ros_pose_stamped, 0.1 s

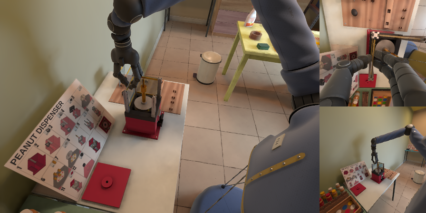R 779 -39 267, -5 -3 -100, -95 -30 5, 0, tips 0 -12 177, 15 11 178, -15 9 179. Base. Camera 402 451 788, 28 -61 -74, -89 -46 5
pose: {position: {x: 0.7794, y: -0.0395, z: 0.2673}, orientation: {x: 0.806, y: -0.591, z: -0.010, w: 0.026}}
gripper: {position: 0.0000}
thumb: {thumb_x: 0.0000, thumb_y: -0.0121, thumb_z: 0.1767}
index: {index_x: 0.0152, index_y: 0.0107, index_z: 0.1781}
middle: {middle_x: -0.0152, middle_y: 0.0095, middle_z: 0.1786}
base: {forward: 0.0000, left: 0.0000, turn_left: 0.000}

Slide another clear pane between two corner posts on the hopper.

pose: {position: {x: 0.7791, y: -0.0390, z: 0.2709}, orientation: {x: 0.805, y: -0.592, z: -0.010, w: 0.026}}
gripper: {position: 0.0042}
thumb: {thumb_x: 0.0000, thumb_y: -0.0151, thumb_z: 0.1767}
index: {index_x: 0.0152, index_y: 0.0137, index_z: 0.1781}
middle: {middle_x: -0.0152, middle_y: 0.0125, middle_z: 0.1786}
